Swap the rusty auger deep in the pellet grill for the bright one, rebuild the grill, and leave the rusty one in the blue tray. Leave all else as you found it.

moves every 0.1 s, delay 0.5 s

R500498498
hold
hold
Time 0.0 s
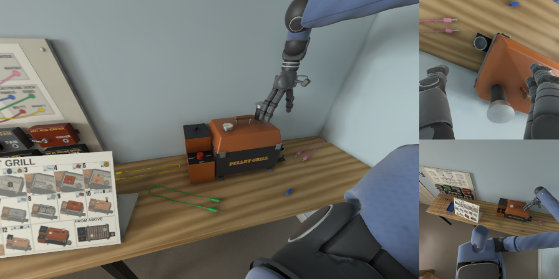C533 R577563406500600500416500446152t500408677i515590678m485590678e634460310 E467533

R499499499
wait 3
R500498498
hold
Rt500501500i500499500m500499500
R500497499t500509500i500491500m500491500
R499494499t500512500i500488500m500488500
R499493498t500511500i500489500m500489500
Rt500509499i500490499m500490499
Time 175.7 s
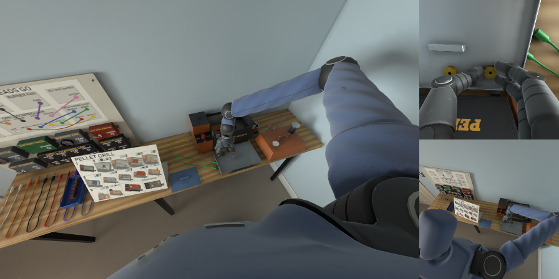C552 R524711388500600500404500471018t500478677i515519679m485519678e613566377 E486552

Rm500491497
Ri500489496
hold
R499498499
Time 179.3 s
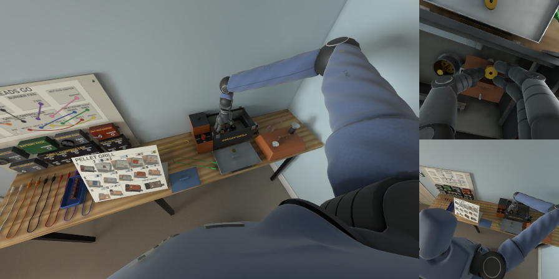C552 R523695424500600500415500447015t500481676i515518678m485518677e606553380 E486552

R499504499
R499504499
R499502499
R499498499500500500500
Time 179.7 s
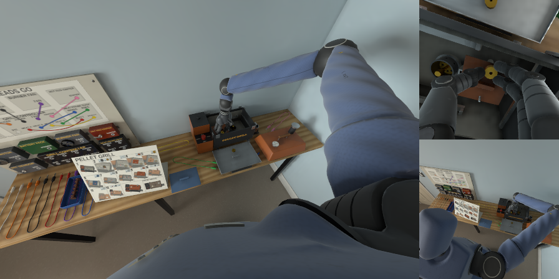C552 R523697424500600500415500447015t500481676i515518678m485518677e605555381 E486552

hold
hold
hold
hold
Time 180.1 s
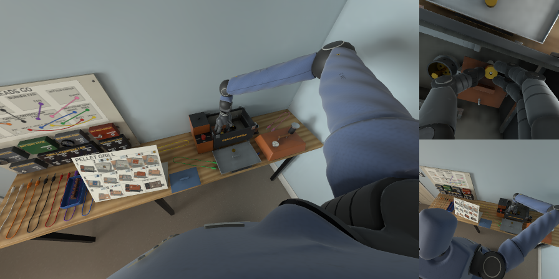C552 R523699424500600500415500447015t500481676i515518678m485518677e605556381 E486552

hold
R499498499500512500500
R498498498500526500500
R498498498500534500500
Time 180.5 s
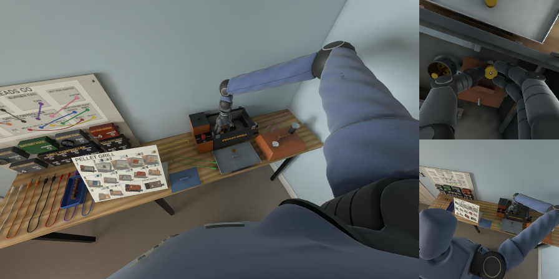C552 R523699424500600500415500447015t500481676i515518678m485518677e605556381 E486552

R498499499500535500500t500509497i500492498m500493498e503511498
R498499499500523500500t500503499i500498499m500498499
Rt500499500i500501500m500501500
Rt500499500i500503500m500503500
Ri500502500
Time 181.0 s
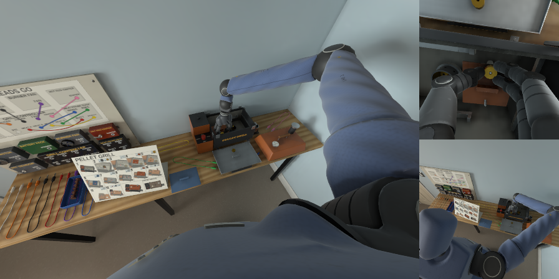C552 R523698423500600500403500476015t500480676i515518678m485518677e607559380 E486552

hold
R498498500t500501499
R491498505500496500500
R485499507500491500500
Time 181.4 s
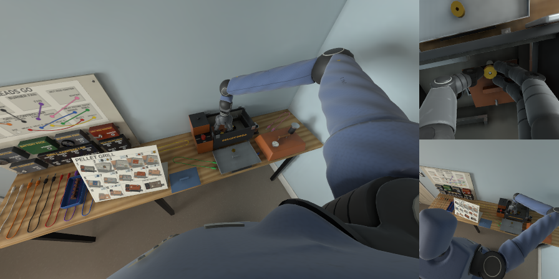C552 R523699423500600500400500496018t500478677i515518678m485518677e607560380 E486552

R492499490501489500500t500504499m500499500
R504499472501488500500t500507498
R516499477500488500500t500510497e519497492
R519498497500489500500t500510497e514495494
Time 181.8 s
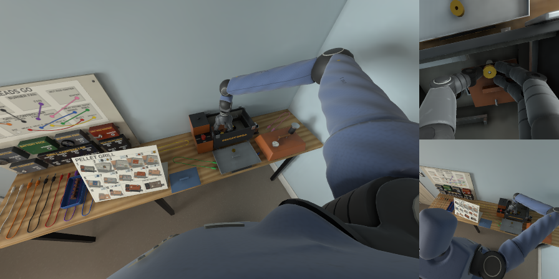C552 R522699424500600499400500494023t500475677i515520678m485521677e605560380 E486552

R509498520t500502500i500501500m500500501e498499501
R495500531499498500500t500499501m500493498e481501508
R484500521t500497501m500490497e476502510
R480499503m500495498
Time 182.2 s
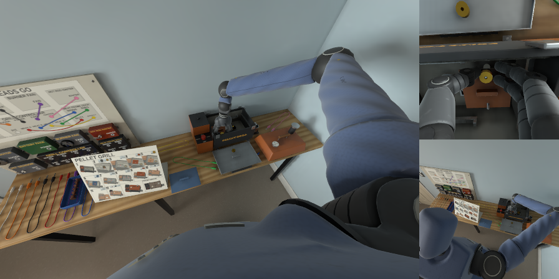C552 R522699418500600500402500478022t500475677i515520678m485520677e607560379 E486552

R491499479i500493498m500499500
R505497467i500498499m500502501
R516499474i500499500
R520499493t500507498i500501500
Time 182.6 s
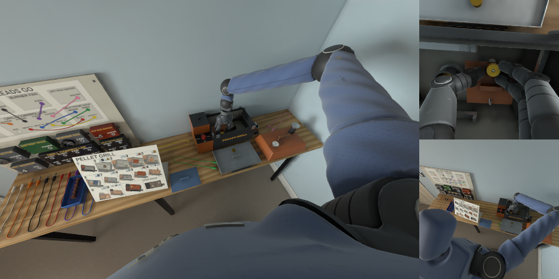C552 R523699427499600499405499470022t500480676i515528679m485522678e606559381 E486552

R514499502t500502500
hold
Rm500489497
Rm500487497
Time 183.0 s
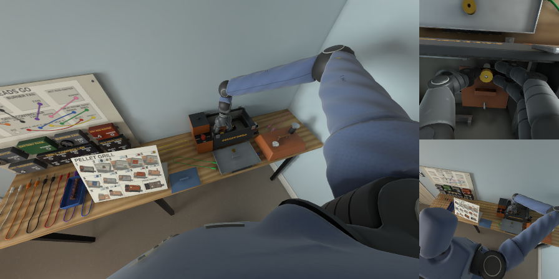C552 R523699418500600500405500470021t500476676i515520677m485521678e609559379 E486552

R502500502m500485496
R498499517m500484496e487500506
R492499531m500482495e477501510
R483499521m500480495e477502509
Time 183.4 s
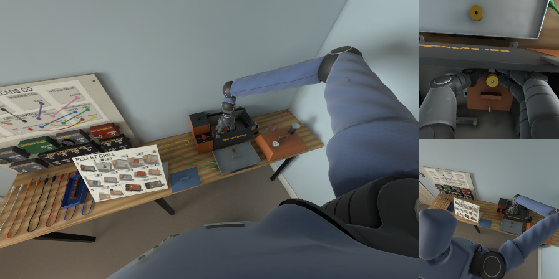C552 R527699419499600500405499470024t500478676i515521677m485529679e612559378 E486552

R478499502i500492499m500490497e483502506
R489499479i500492499m500503501e499501500
R505498467i500497500m500509503
R518499474t500506498i500499500m500509503
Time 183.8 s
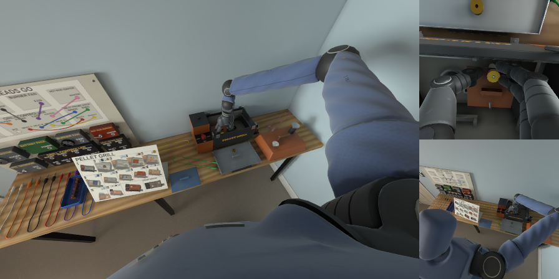C552 R525698426499600499405499470024t500478676i515528679m485521678e607558381 E486552

R521499495t500508498i500501500
R510499520t500503499m500501500
R495500532t500501500
R482500521t500499500m500489497e476503510
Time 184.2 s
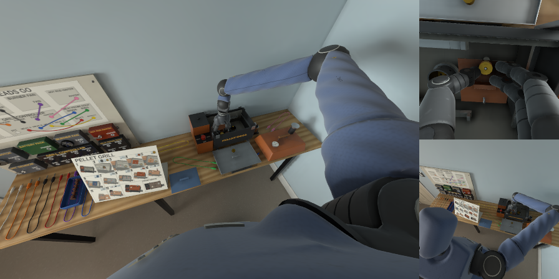C552 R522699420500600500404500470023t500472678i515520678m485515676e606559379 E486552

R478499502i500493498e482501507
R490499479i500493498m500498500e500502500
R505498467i500498500e517501493
R518499474e522501491
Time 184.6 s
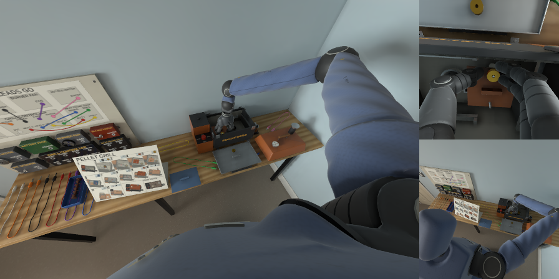C552 R525699424499600499405499470024t500479676i515523678m485528679e609559380 E486552

R520499496t500508498i500501500m500501500
R509499520t500502500i500501500
R495499533
R483500522m500489497
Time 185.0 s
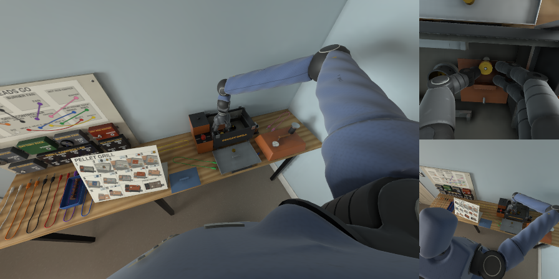C552 R522699420500600500404500470025t500472677i515520677m485520677e607558379 E486552

R478498502i500493499e482502507
R489498478i500493498m500499500e499499500
R505498467i500497500
R518499474t500506498i500499500
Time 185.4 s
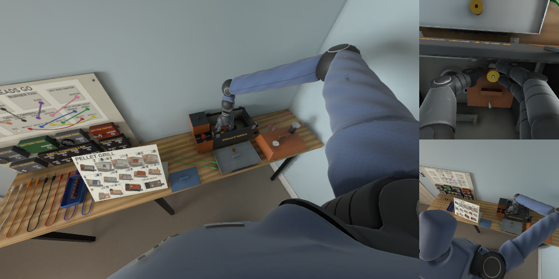C552 R525698424499600499405499470024t500479676i515523678m485528679e609557380 E486552

R520499496t500507498
R509499521t500502499i500501500
R495500532
R482500521m500489498e476503510
